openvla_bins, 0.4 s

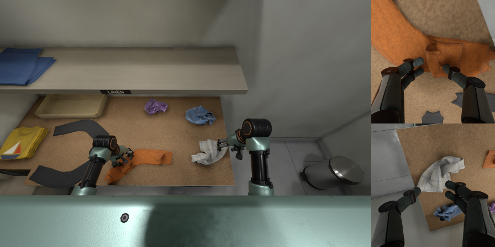R 201 122 686, -17 45 88, -98 -18 -10, 49, tips 0 -34 146, 12 32 146, -12 32 146. L -342 208 796, 0 53 85, -66 64 -40, 38, tips 0 28 145, 12 -27 146, -12 -27 147. Base. Head 0 58. Camera 1618, 0 -53 -85

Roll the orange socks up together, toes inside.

128 128 128 128 128 128 98 128 128 128 128 128 128 128 128 128 128 131 133 128 128 128 77 128 128 128 128 128 128 128 128 128 128 128 128 128 128
